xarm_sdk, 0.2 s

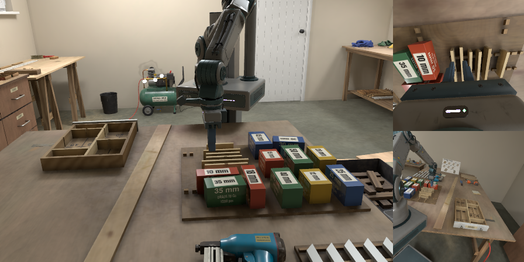R 615 226 105, 0 0 -100, -89 -46 0, 19. Base. Camera 1479 575 485, -86 -39 -34, -41 91 -3
arm.set_servo_cartesian([614.8, 226.5, 104.6, 179.8, -0.2, -62.7])
arm.set_gripper_position(145)
base.move(0.0, 0.0, 0.0)

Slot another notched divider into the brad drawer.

arm.set_servo_cartesian([618.2, 254.0, 93.7, 180.0, -0.1, -62.6])
